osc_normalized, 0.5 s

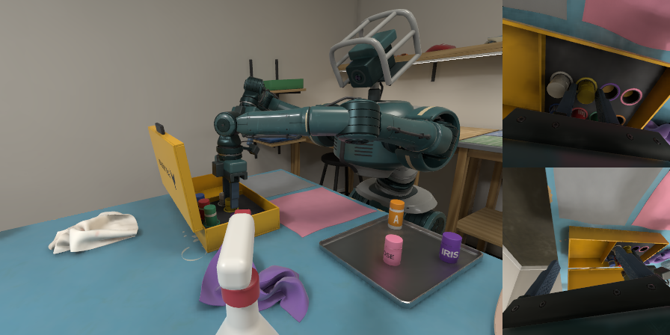R 466 -185 167, 46 21 -86, -43 90 0, 100. L 586 41 50, 7 0 -100, -6 100 0, 34. Base. Camera 792 669 338, -38 -88 -29, -91 41 -6

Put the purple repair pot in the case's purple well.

[0.000, 0.000, 0.000, 0.000, 0.000, 0.000, -0.82, -0.002, -0.002, 0.151, 0.000, 0.000, 0.000, 0.38, 0.000, 0.000, 0.000]
